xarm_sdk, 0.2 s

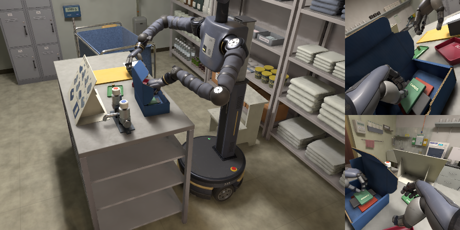R 522 -170 996, -1 55 -83, 94 29 18, 62, tips 15 8 124, 21 85 126, 4 86 125, -12 86 122, -27 85 110. L 499 52 926, 19 -20 -96, -86 44 -26, 5, tips 15 -37 124, 21 -56 125, 4 -57 125, -13 -58 122, -28 -60 109. Base. Camera 942 1464 1748, -32 -77 -55, -93 37 2
right.set_servo_cartesian([521.8, -170.4, 996.1, 167.7, -31.4, 113.4])
right.set_gripper_position(552)
right.move_thumb(15.2, 8.2, 124.4)
right.move_index(20.9, 85.4, 125.5)
right.move_middle(4.0, 85.7, 125.3)
right.move_ring(-12.4, 86.0, 121.9)
right.move_little(-26.6, 85.1, 110.3)
left.set_servo_cartesian([499.4, 52.5, 926.3, -165.0, -5.1, -118.3])
left.set_gripper_position(44)
left.move_thumb(15.0, -36.7, 124.1)
left.move_index(20.7, -56.3, 124.9)
left.move_middle(4.1, -57.1, 124.8)
left.move_ring(-12.6, -57.7, 121.9)
left.move_little(-27.7, -59.8, 109.3)
base.move(0.0, 0.0, 0.0)

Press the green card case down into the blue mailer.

right.set_servo_cartesian([544.0, -167.6, 997.4, 167.7, -34.2, 110.5])
right.set_gripper_position(554)
right.move_thumb(15.3, 8.1, 124.4)
right.move_index(20.9, 85.0, 125.5)
right.move_middle(3.9, 85.6, 125.2)
right.move_ring(-12.5, 85.9, 121.9)
right.move_little(-27.1, 88.0, 108.9)
left.set_servo_cartesian([505.2, 45.4, 910.1, -164.9, -5.2, -118.3])
left.set_gripper_position(47)
left.move_thumb(15.1, -36.4, 124.2)
left.move_index(20.7, -56.4, 125.0)
left.move_middle(4.1, -57.2, 124.8)
left.move_ring(-12.6, -57.6, 121.9)
left.move_little(-27.6, -59.7, 109.3)
